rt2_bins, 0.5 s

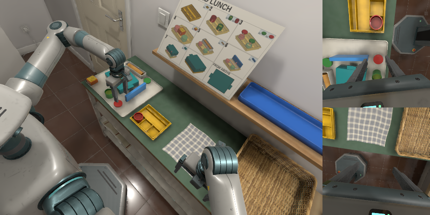R 392 -426 189, 0 0 -100, 0 -100 0, 128. L 502 145 104, 0 -1 -100, -98 -19 0, 68. Base. Camera 171 -380 825, 49 34 -80, 69 -72 11

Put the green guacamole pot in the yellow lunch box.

0 128 128 128 128 128 128 0 124 197 123 128 128 128 119 128 128 128
